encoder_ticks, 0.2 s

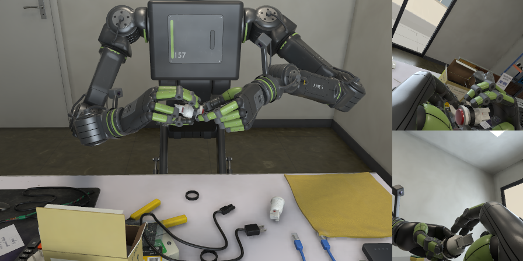R joints 28 21 -20 93 -53 49 130, 494 -21 241, -1 97 -23, 46 21 87, 41, tips 15 19 124, 24 75 125, 6 76 125, -9 40 64, -21 39 58. L joints 47 43 -50 117 50 -33 93, 496 3 239, 2 -95 -30, -100 -1 -2, 15, tips 15 -26 124, 15 -66 125, 7 -45 63, -10 -43 56, -22 -42 51. Torso joints 355. Camera 1144 -31 499, -91 3 -42, 3 100 1
2365,2285,1821,3104,1443,2600,3532,41,15,19,124,24,75,125,6,76,125,-9,40,64,-21,39,58,2583,2532,1474,3377,2615,1669,3105,15,15,-26,124,15,-66,125,7,-45,63,-10,-43,56,-22,-42,51,355

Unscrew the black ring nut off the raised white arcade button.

2350,2328,1788,3167,1396,2486,3691,41,15,19,125,24,74,125,6,76,125,-9,40,65,-21,39,59,2497,2507,1516,3398,2436,1726,3113,0,17,-50,116,19,-43,117,7,-45,62,-11,-43,56,-22,-42,51,355
